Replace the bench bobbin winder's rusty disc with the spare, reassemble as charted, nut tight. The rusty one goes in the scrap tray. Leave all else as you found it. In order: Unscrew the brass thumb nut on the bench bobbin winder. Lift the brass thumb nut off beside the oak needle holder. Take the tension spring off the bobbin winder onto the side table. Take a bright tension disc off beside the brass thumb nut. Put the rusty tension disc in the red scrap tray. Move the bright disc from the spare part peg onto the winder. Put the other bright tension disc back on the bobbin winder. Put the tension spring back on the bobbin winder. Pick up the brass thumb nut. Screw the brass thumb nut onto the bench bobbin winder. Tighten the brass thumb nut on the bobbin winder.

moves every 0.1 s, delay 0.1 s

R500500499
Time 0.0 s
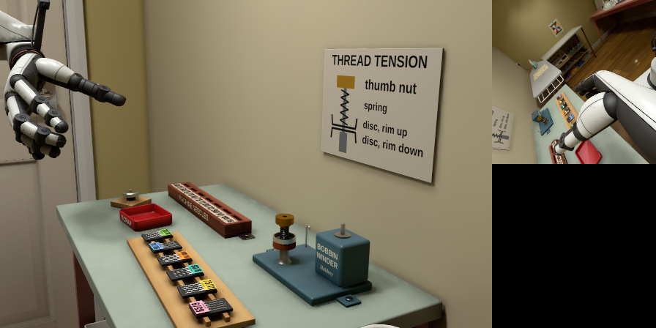C513 R432527457588542478467520408136t521485675i530648677m506649678r482650673l460647646e336458421

hold
Ri501500500m501500500r500485502l500497502
Ri503500500m502500500r501441491l502469509
Ri503500500m503500500r502417458l509424494
Rr503431425l510415454
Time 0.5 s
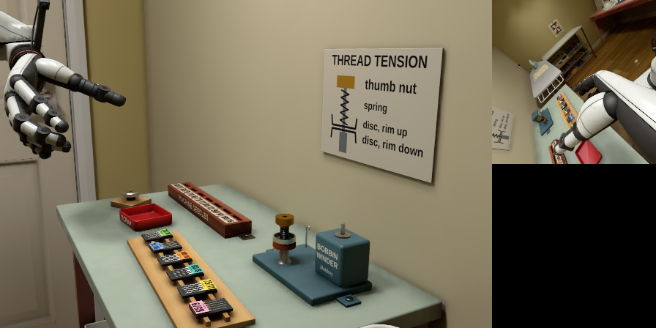C513 R432527457588542478467520408136t521485675i533648677m508649678r483587660l464607655e336458421

Rr502470435l506447436
Rr501495467l501487452
Rr501500492l500501479
Ri501498501r501500497l501501493
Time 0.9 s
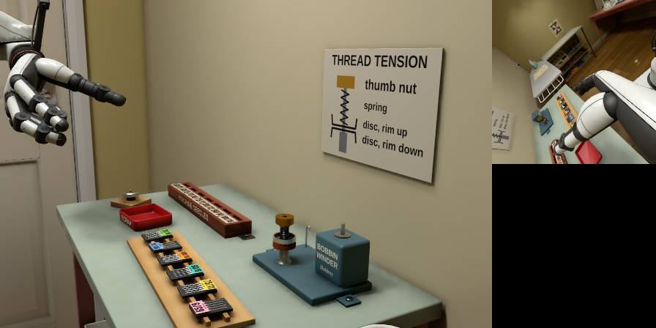C513 R432527457588542478467520408136t521484675i533648677m509649678r486557596l469555589e336458421

R502499498500498501500t500506501i501491501m500494500l501501496
R505500496500496502500t500511502i500486501m500488500r500500499
R511500492499493503500t500512501i500488500m500488500
R516501490498489505500t500512500i500490499m500488500
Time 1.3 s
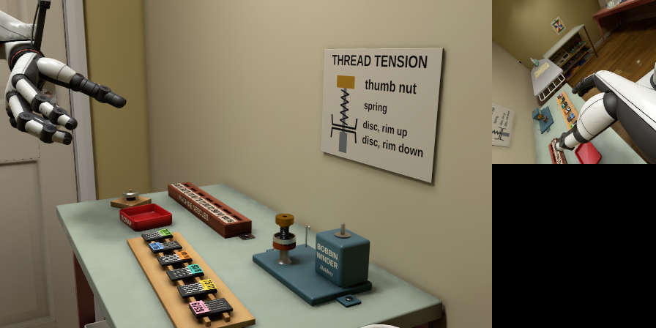C513 R435527455588544483473518406120t521495677i533634678m509638678r486557594l470556585e334458419

R519501488498486506500t500510500i500489500m500488500
R522501486498485507500t500511500i500488500m500488500
R524500485497484508500t500512500i500487500m500488500
R524500485497483508500t500510500i500488500m500488500
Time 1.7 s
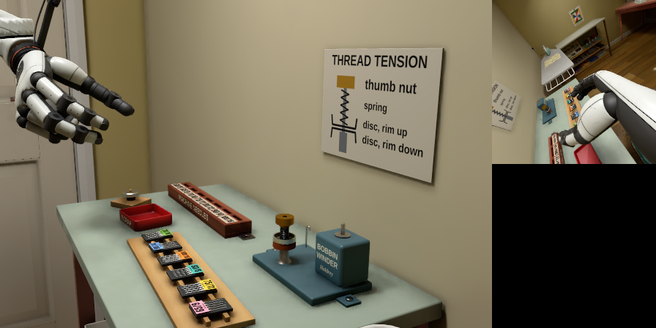C513 R444529451585553500492513401091t522509677i534619678m509623678r486557594l470556585e325460411

R524500485498483508500t500510500i500488500m500488500
R524500485498483508500t500510500i500488500m500488500
R524500485497484508500t500510500i500488500m500488500
R525501485497484508500t500510500i500488500m500488500
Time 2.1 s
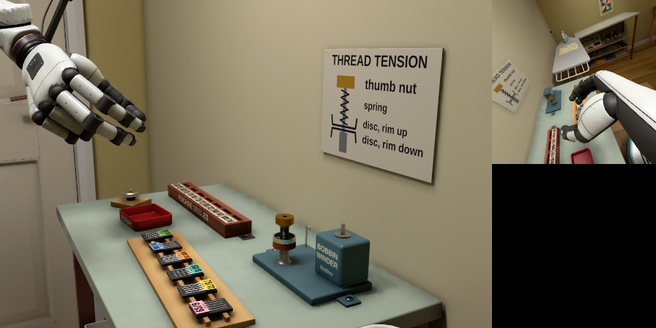C513 R455530446575563519516510402062t521522677i534603678m509607678r486557594l470556585e314463411

R525501486497484507500t500510500i500495500m500489500
R525500486497483507500t500510500i500496500m500495500
R526500486496484507500t500500499m500499500
R526500487495484507500t501511498i499492499m500494498r500500498l501500498
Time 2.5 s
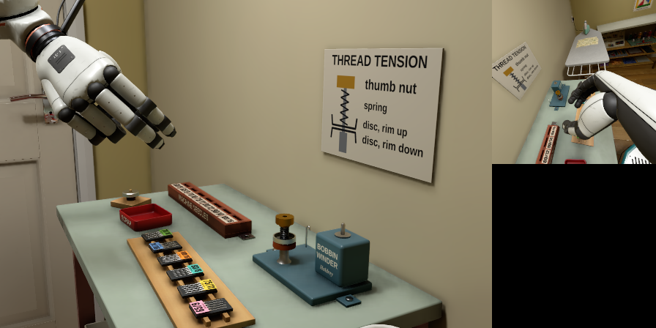C513 R465531441560573533539509409044t522532677i534596678m509598678r486557594l470556585e313462420

R524500488493485505500t500502500i500499500m500498500r499500500l500500499
R524499488491485504500t500503500r500500501
R523500489490486504500t500502500i500501500m500499500r500500501
R523500489489486503500t501516496i499493498m500492497r500501497l501500497
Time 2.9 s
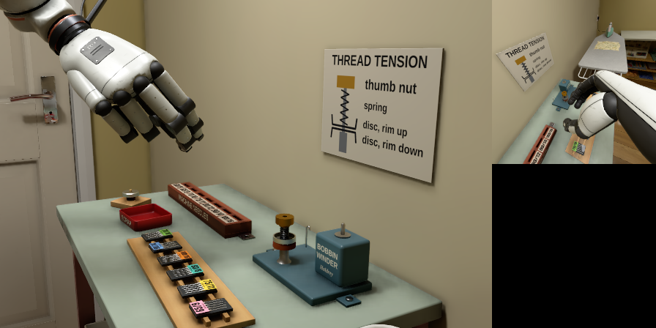C513 R475532436546581536559503419038t522536676i533595678m509595678r486557594l469556584e322459426

R523500490489486503500t499501500i500501500m500501500r500501500l501500500
R523500490489486503500r500500501
R522501491490486503500
R522501491490486504500t500497501
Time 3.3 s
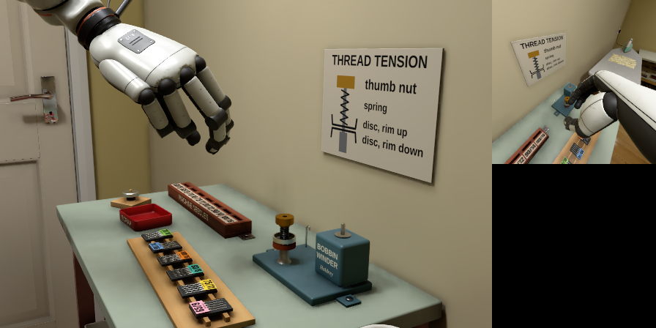C513 R484533432533589531575495434036t521538676i533595678m509596678r486557594l470556584e333458428

R521501491489485504500
R521501491489485503500
R519501493490486503500
R517501494490486503500
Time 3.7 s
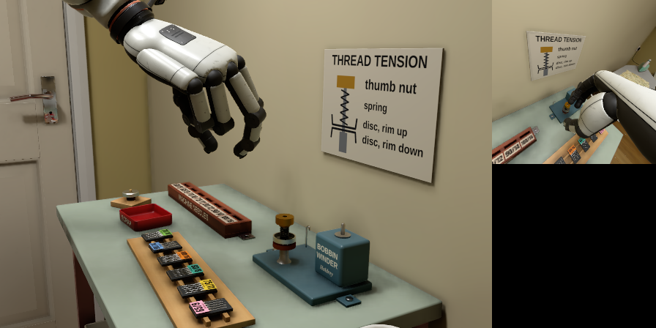C513 R492534428521595522588491454037t521537676i533595678m509596678r486557594l470556584e346458428

R516502495490486503500
R515502495490485503500
R518504493490485504500
R524507490491486505500
